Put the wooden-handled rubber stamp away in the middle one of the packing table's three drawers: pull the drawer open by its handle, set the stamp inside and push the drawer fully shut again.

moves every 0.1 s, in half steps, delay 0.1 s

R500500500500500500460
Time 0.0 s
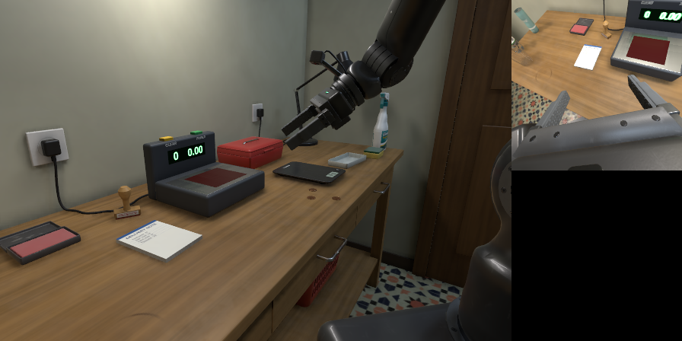C517 R514529402422562503501497600110e572419333

R508508501494504502460
R525524504484510505460
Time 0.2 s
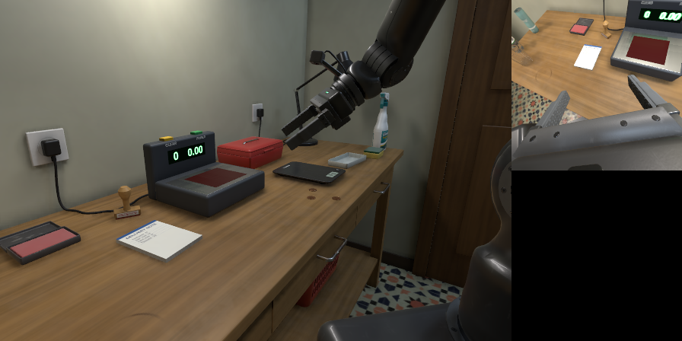C517 R515530402421562503501497600110e572419333

R539538505473516508460
R548544507469520509460
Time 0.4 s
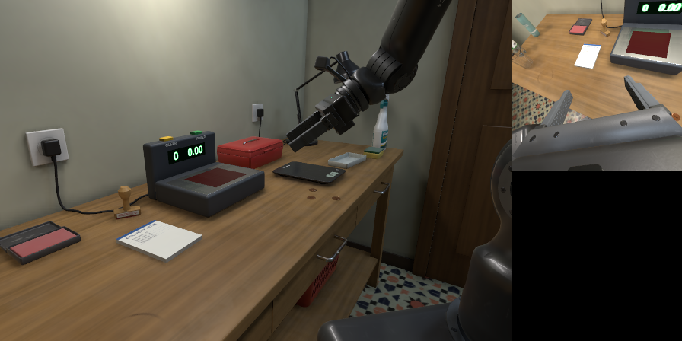C517 R518533403420560502506504600093e572420336

R549546505467520510460
R552546506467520510460
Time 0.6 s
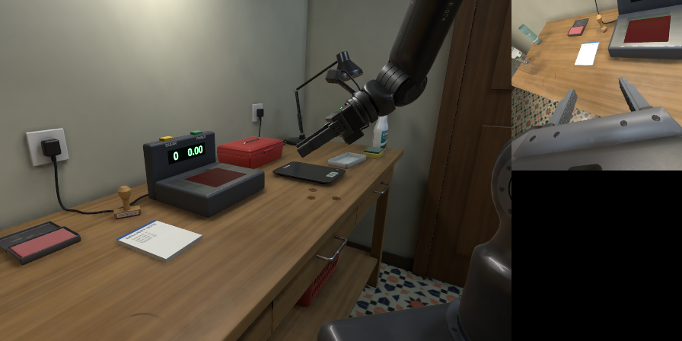C517 R523537403418558501513516598075e572421342

R552548506467520510500
R552548506467520510500
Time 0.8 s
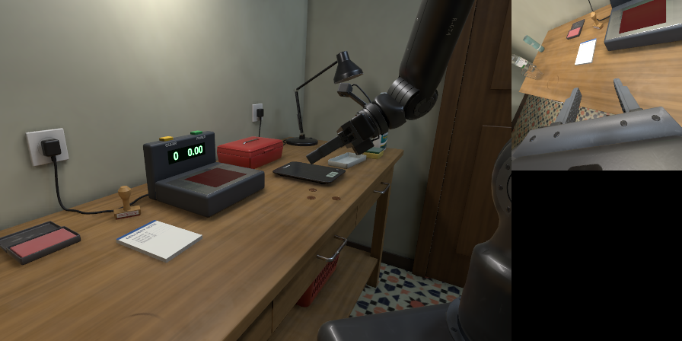C517 R528542404416555500519529594057e574424349

R552548506467520510500
R552548506467520510500
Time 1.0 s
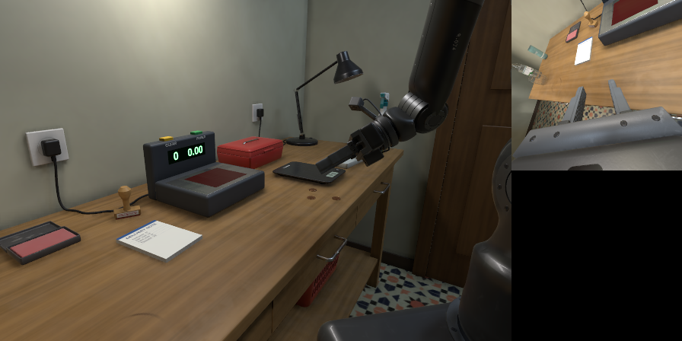C517 R534547404414551500525540588040e576427357

R552548506466522508500
R550548507466522508500
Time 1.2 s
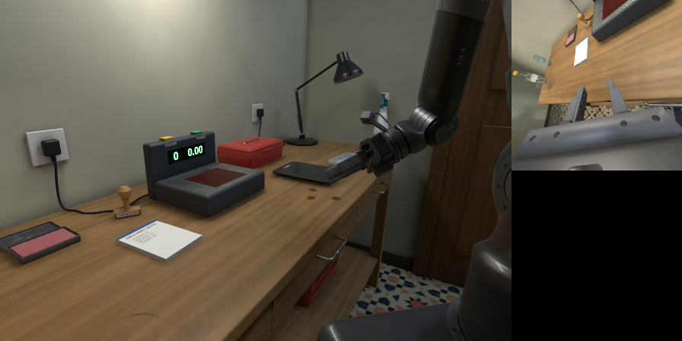C517 R539553405412548501529552580040e578431364

R549550508467520510500
R547552509467520510500
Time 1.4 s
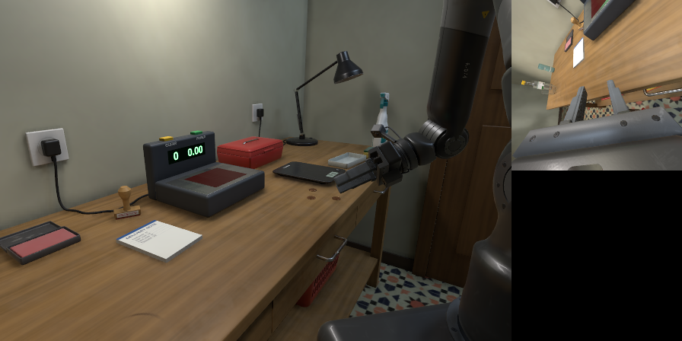C517 R544558405411546502534562571040e581435371

R547552509469522509500
R544552509469522509500
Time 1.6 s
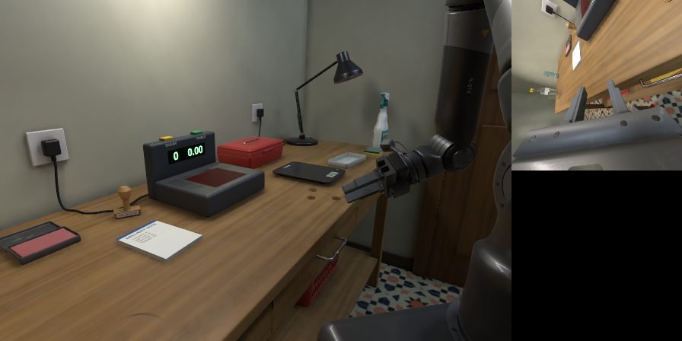C517 R549563406410543504536571560040e585440378

R544554512468520511500
R541556514468520511500
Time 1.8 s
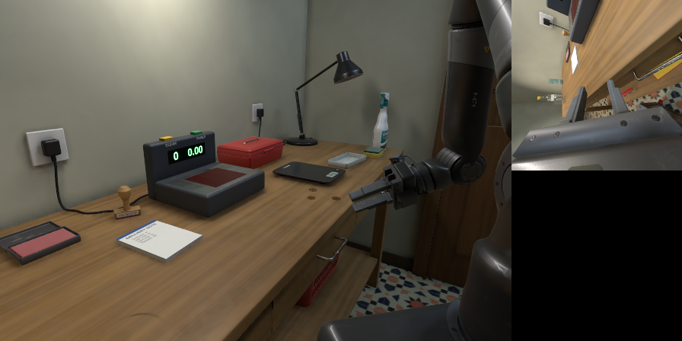C517 R554569407408540506538579549040e589446384

R541556514467522510500
R536556515467522510500
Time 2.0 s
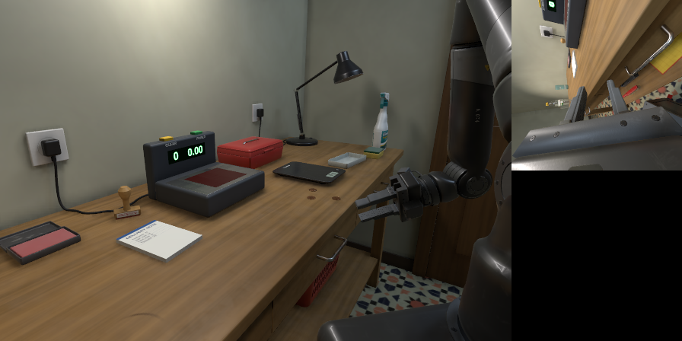C517 R558575409407537508537586536040e593453390

R535558516467522510500
R534558519467522510500
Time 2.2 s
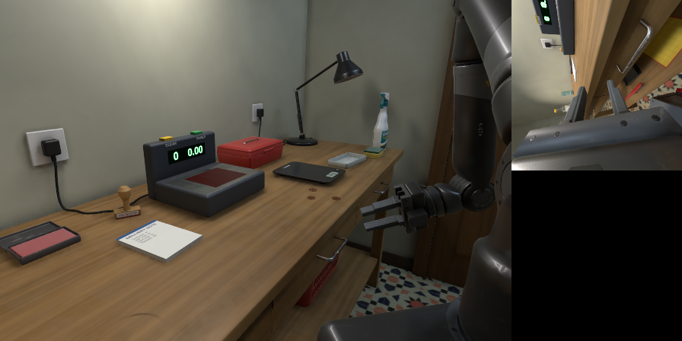C517 R562581410407534511536591523040e597460394

R534558519468522511500
R532560519468520511500
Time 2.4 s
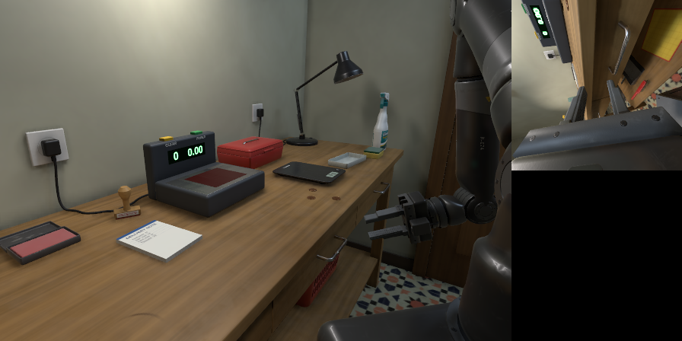C517 R566587412407532515534594509040e601467398

R527558520470520510500
R523552520473518508500
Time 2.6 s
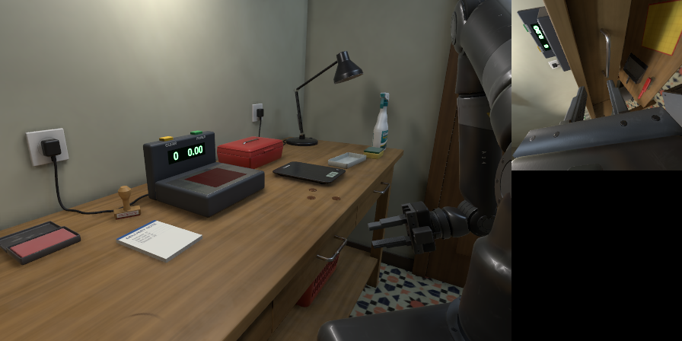C517 R569593414406530518530595495040e604475402

R515536514482514506500
hold
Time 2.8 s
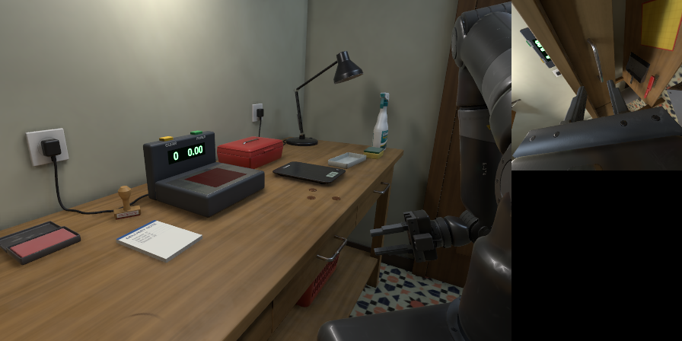C517 R571598416407529521526595485040e607481404

R501502502497502500500
hold
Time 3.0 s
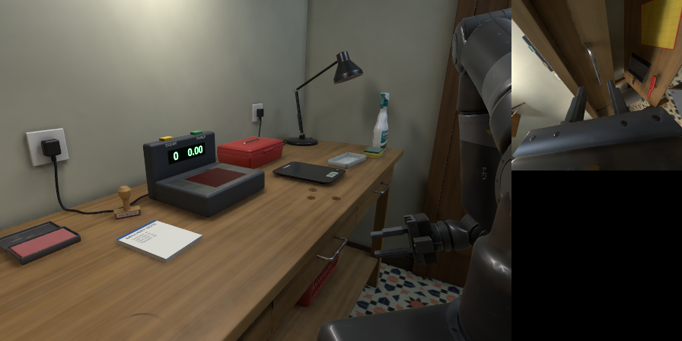C517 R572599417407529522525595483040e608483404

hold
R496500501
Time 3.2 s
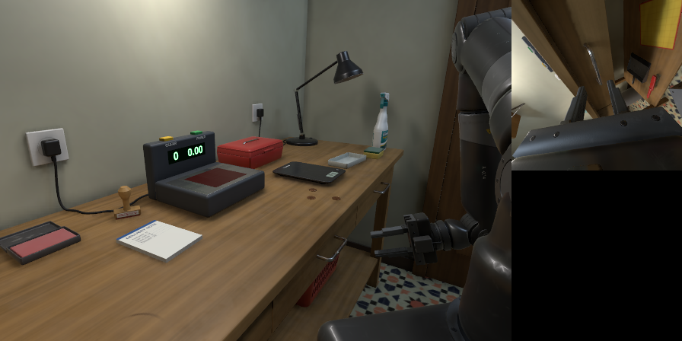C517 R572599417407529522525595482040e608483404

R477508510
R456514518e471514514
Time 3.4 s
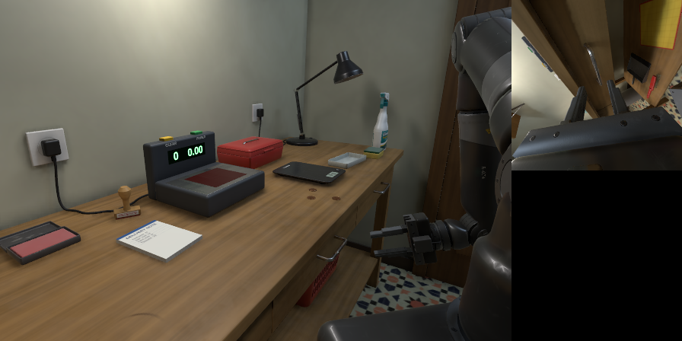C517 R571600417407529522526595482040e608483404

R440520523
R435522524
